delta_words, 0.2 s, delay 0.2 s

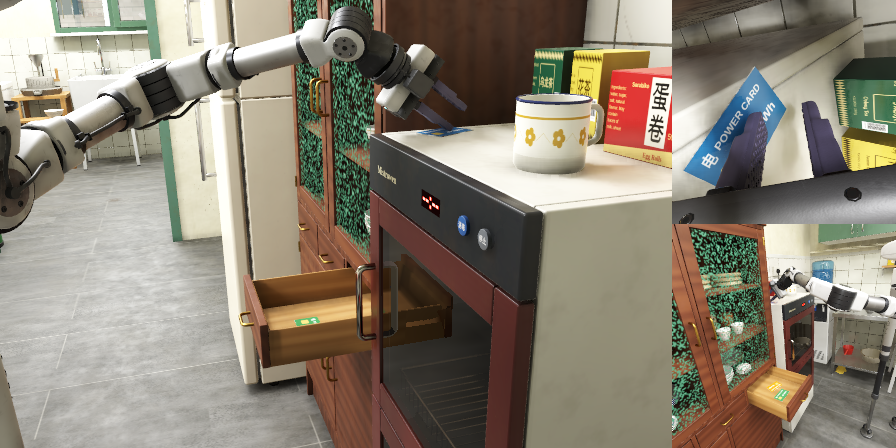R 191 152 1019, 77 60 21, 58 -80 16, 29. Camera 641, -1 32 95, 100 3 0

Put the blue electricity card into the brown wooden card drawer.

R left 61 down 7 near 32 tipleft 1 open 2
